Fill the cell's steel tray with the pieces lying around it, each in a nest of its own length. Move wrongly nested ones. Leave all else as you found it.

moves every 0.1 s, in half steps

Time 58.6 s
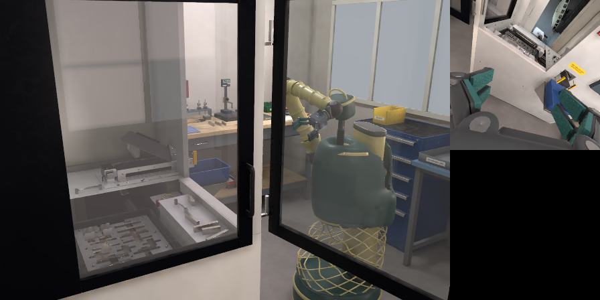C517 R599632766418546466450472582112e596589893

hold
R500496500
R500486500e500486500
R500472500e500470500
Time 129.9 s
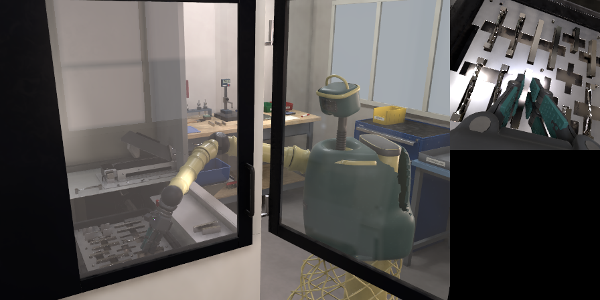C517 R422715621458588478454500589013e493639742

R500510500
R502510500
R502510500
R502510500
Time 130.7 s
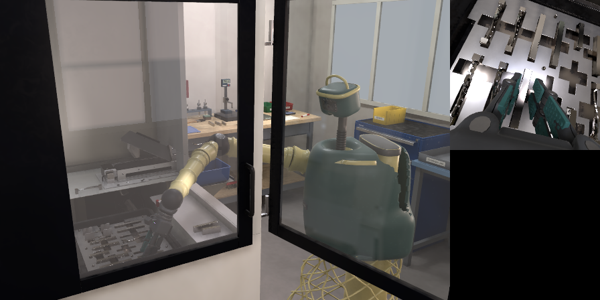C517 R422718621458588478454500589025e493641741

hold
hold
R502486500
R504470499
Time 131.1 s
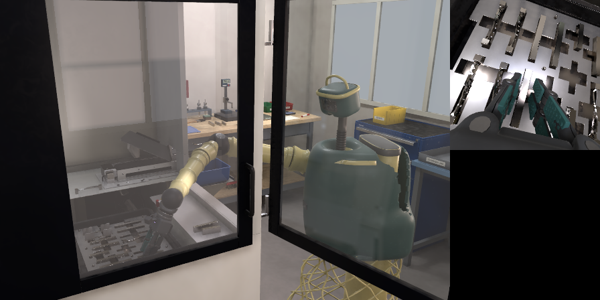C517 R423717621458588478454500589026e493640741

R513450502
R525440504500502500500
R543434505500504500500
R560432506500504500500
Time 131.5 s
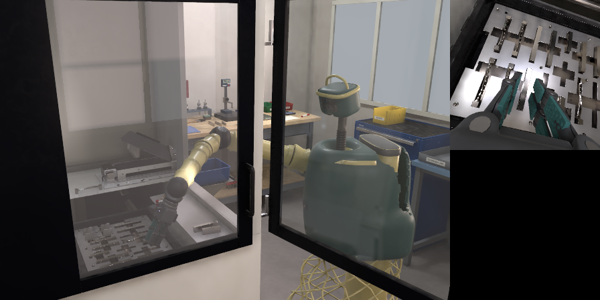C517 R430704622457588479456500590027e495632744

R570436508500506500500
R577442509500506500500
R583454510500506500500
R589464509500506500500e516460522
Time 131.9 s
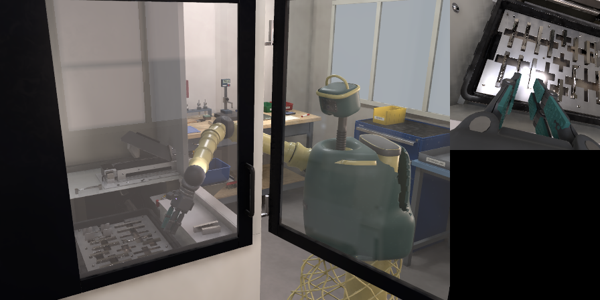C517 R447692624455587480460500592027e499621749

R593474510502506498500
R593482512502506498500
R593486510500506500500
R591486510500504500500
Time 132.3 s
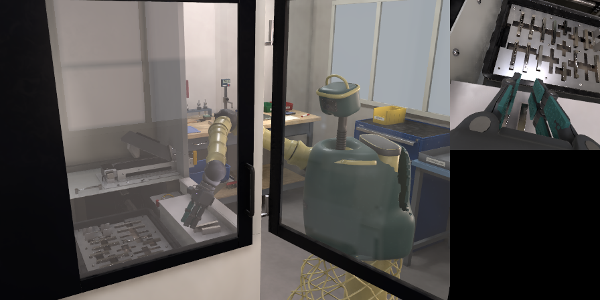C517 R467688626454587482464500593027e503612753

R585488509502504498500
R574490507502504498500
R560494506500504498500
R548496506500504500500
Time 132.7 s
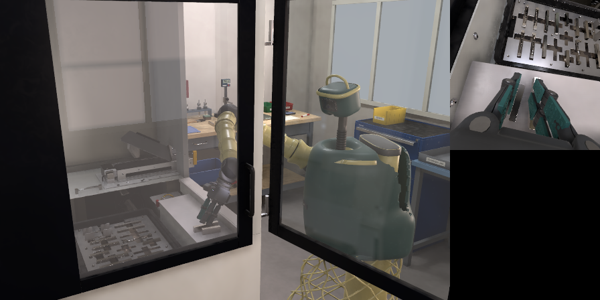C517 R482686628454587483466501594027e506606754

R535496504
R525496502
R512498500
R504500501
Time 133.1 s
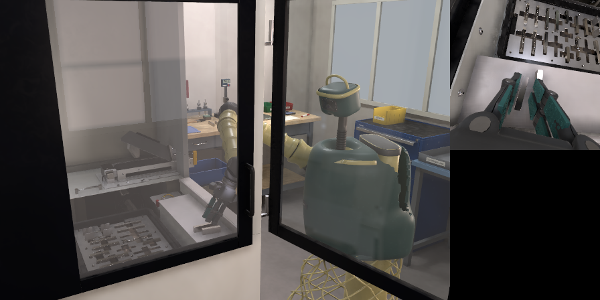C517 R486685628454587484467500594027e508604754

hold
hold
R495516497e491516497
R489530496
R487540498
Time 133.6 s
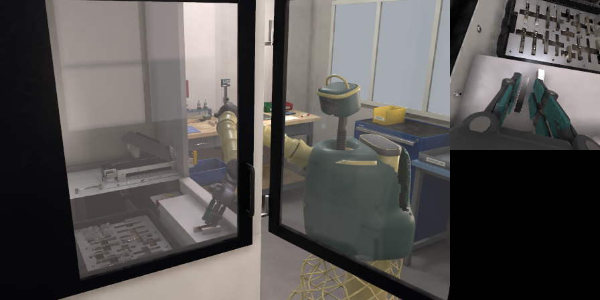C517 R485687628454587484467500594027e506607753

R493536497
R500528498
R500518500
R500510500
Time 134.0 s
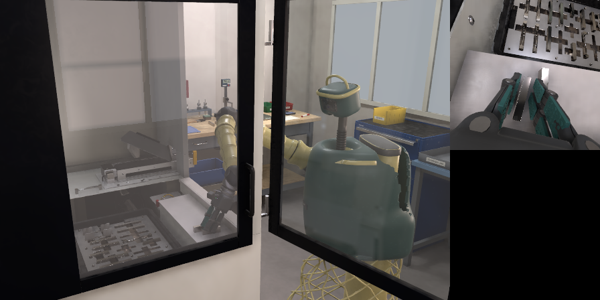C517 R484694628454587484467500594027e505609752

hold
hold
R500500500500500500473
hold
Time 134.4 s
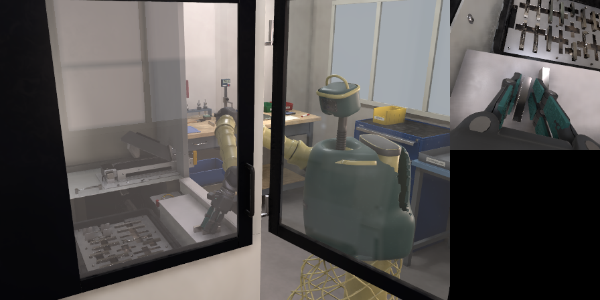C517 R484695628454587484467500594020e505610752

hold
hold
R500496500
R500484500
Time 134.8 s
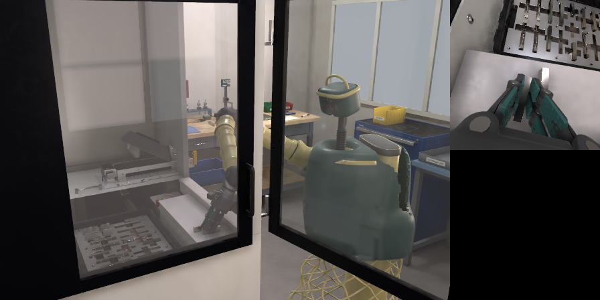C517 R484694628454587484467500594014e505610752

R496472499
R483464493
R465466486500498500500
R439476476
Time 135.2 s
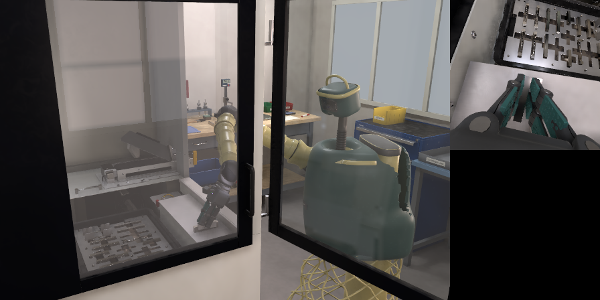C517 R480688626454587483466500594014e506608752

R419488470500496500500
R409496467
R405500470498496502500
R405506478498494502500e481540483
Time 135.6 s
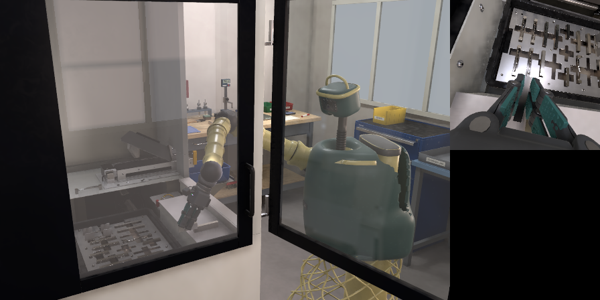C517 R458687619455588482463500593014e503613747

R407514490
R405522505498496502500
R409526516498496502500
R409530526500496502500
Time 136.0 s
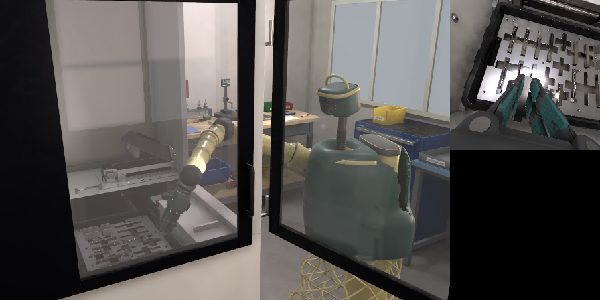C517 R438692621456588481460500592014e499622745

R408534530500496502500
R408538530498496500500
R410536532498496500500
R411536534500496502500
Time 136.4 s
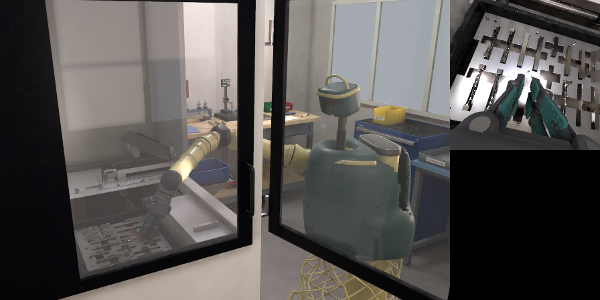C517 R421700626457588479458501591014e496631746

R412536532500496502500
R419538526500496502500
R427536525500496502500
R439532523
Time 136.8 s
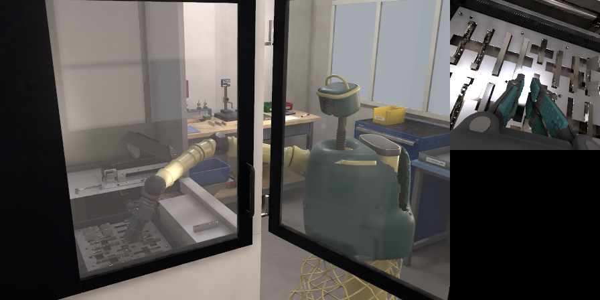C517 R402709633457588478455500589014e493641745

R449530519498498502500
R462524513
R475520508
R487514504
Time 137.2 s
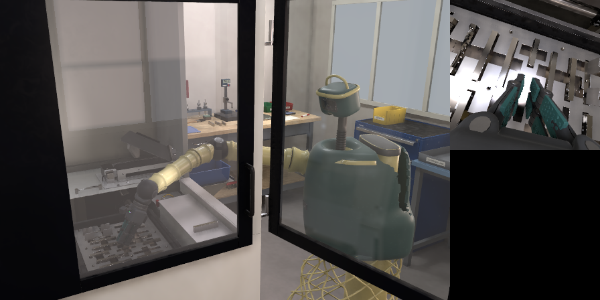C517 R394714636457587477454501589014e492647743

R494510503
R498506500
hold
hold
hold
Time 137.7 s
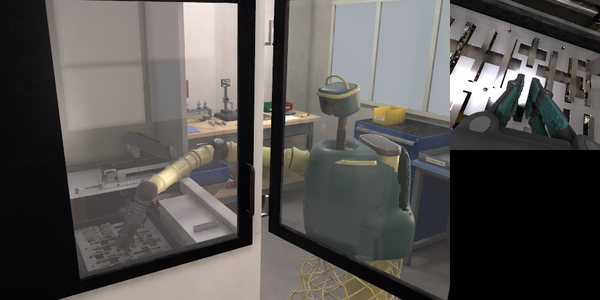C517 R393715636457587477454500589014e492648743

R502500500
R502502500502498498500
R502506500
R500508500
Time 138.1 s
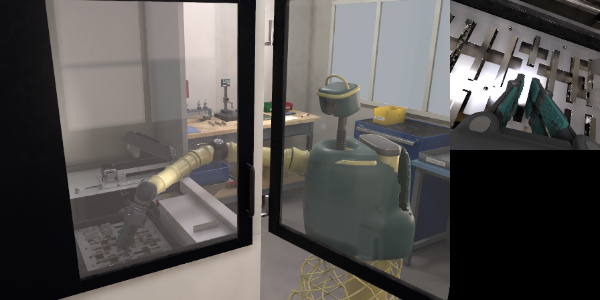C517 R394716636458588477453500588014e492648743

R500510500
R500510500
R500510500
R500510500
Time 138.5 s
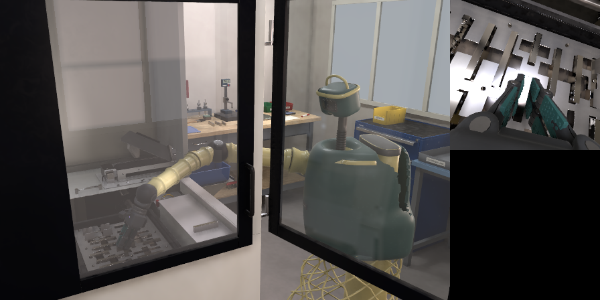C517 R393719636458588477453500588014e491650742

R502510500
R502510500500500500513
R500506502
hold
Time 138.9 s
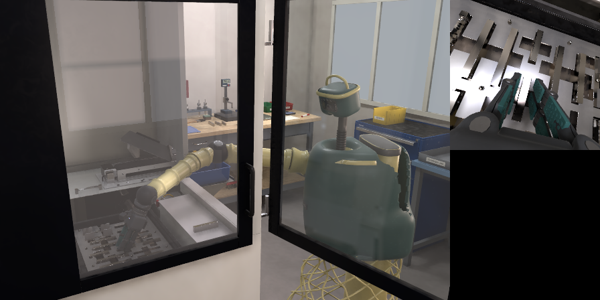C517 R394721636458588477453500588027e491651743

hold
hold
R502500498
hold
hold
R500500500
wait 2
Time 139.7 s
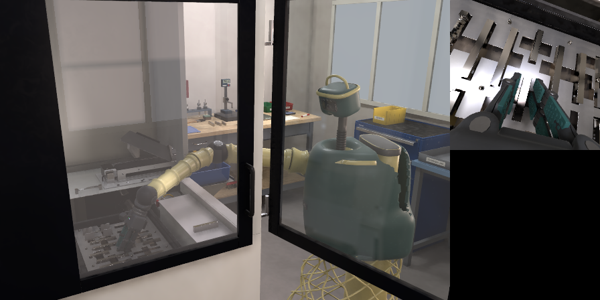C517 R394721636458588477453500588027e491651742

R502484500
R506466499
R520450500
R541446501500502500506
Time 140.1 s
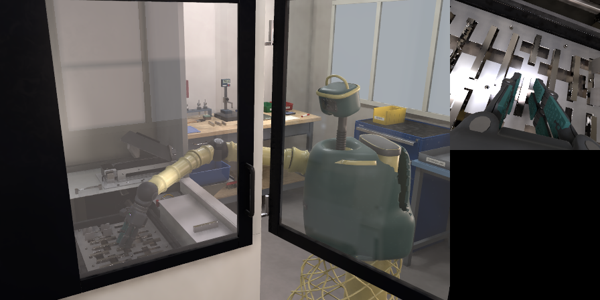C517 R396715636458588477453500588027e492647744

R565446501
R583448500e512454547
R593452500e514454546
R596454501
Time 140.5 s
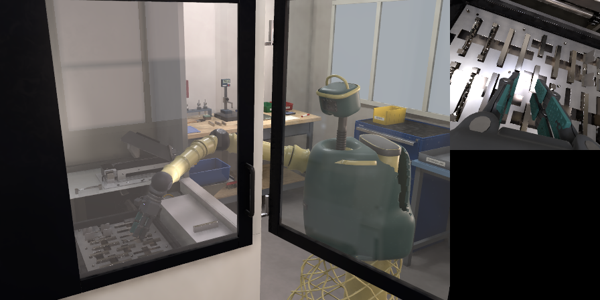C517 R412704636457587478454500589033e494636753

R595454499
R597454499
R599460499
R602466500
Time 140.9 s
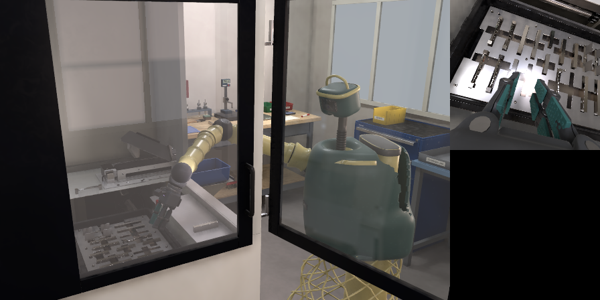C517 R433694636457587478454500589033e499625761

R604472500
R604476500
R604482500
R601484498e514474512
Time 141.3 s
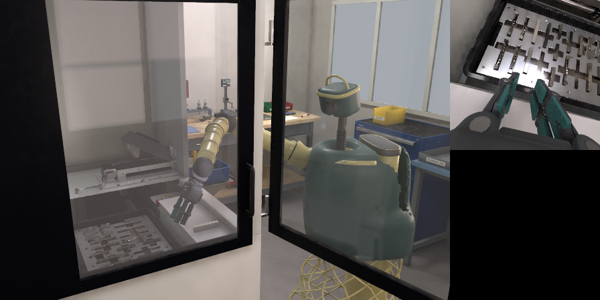C517 R455688636457587477454500589033e503616765

R595488499
R583490500
R569490500
R555492498
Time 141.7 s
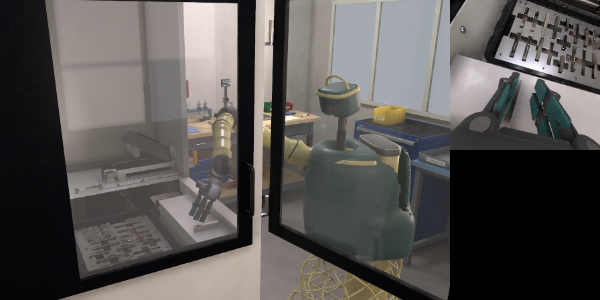C517 R474686636457587478454500589033e506611766

R540496499
R526498499
R514498500
hold
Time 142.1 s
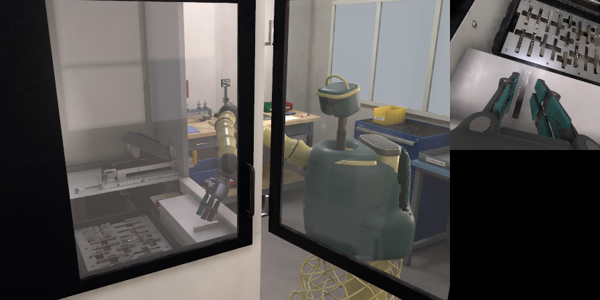C517 R480685636457588478454500589033e507609766

hold
hold
hold
R495514497
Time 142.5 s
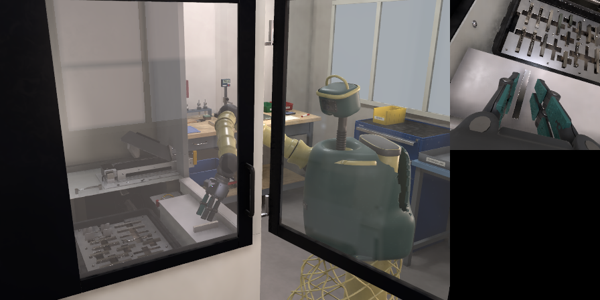C517 R480685636457588478454500589033e507609766

R489530494
R487538494
R491536495
R497528496
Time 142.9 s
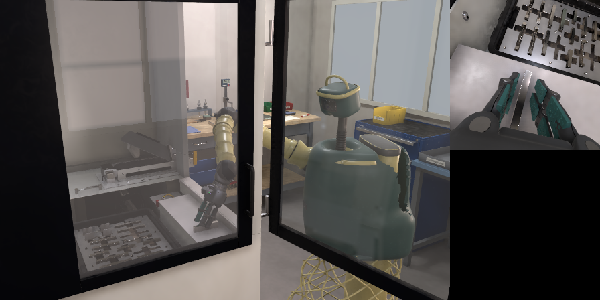C517 R478693635457588478454500589033e505612764

R500520498
hold
hold
hold
R502500500500500498467
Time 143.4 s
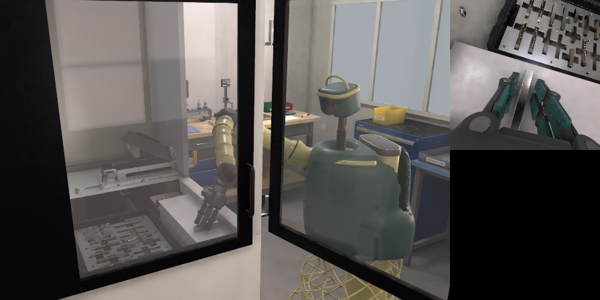C517 R478695635457588478454500589033e504613764

hold
hold
R500500500
hold
hold
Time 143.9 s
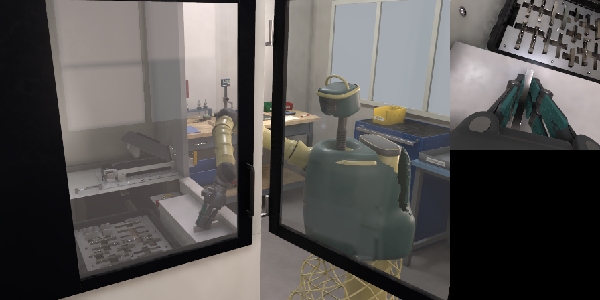C517 R478695635458588478454501589014e504613764

R500492500
R498476500
R487464496e503492504
R470462493e500498498
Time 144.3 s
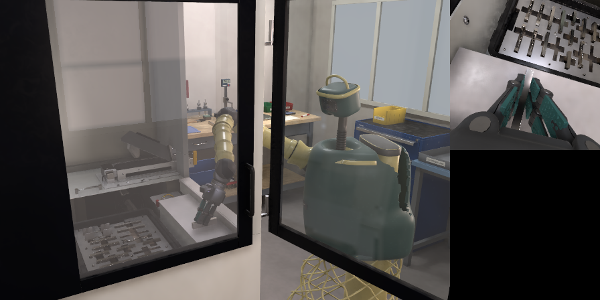C517 R476690635458588478454501589014e505612764

R445472487
R420484482
R405496480500500502500
R399504481
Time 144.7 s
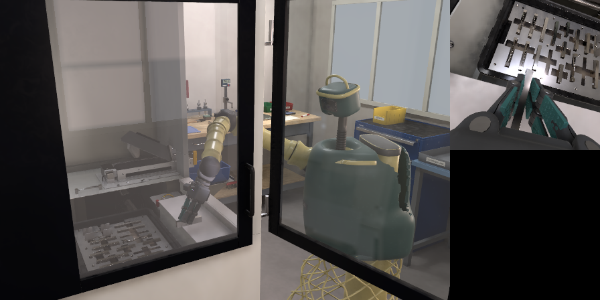C517 R458687631458588478454500589014e503615761

R400512485
R403524491
R408540498
R413550503e479554485
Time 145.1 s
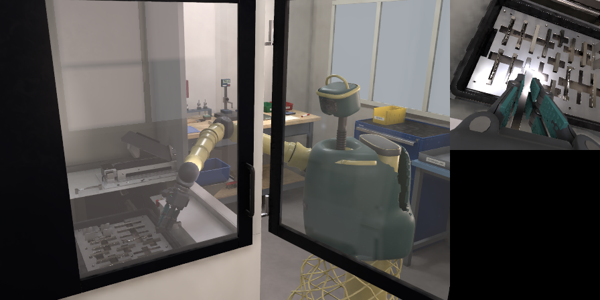C517 R440693629458588478454500589014e499622755

R418558506
R424560509
R437558509
R448550507
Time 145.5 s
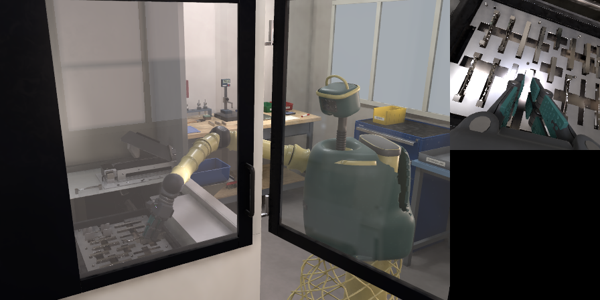C517 R422707631458588478454500589014e495634752

R460544505
R470536503
R482526503
R490516502
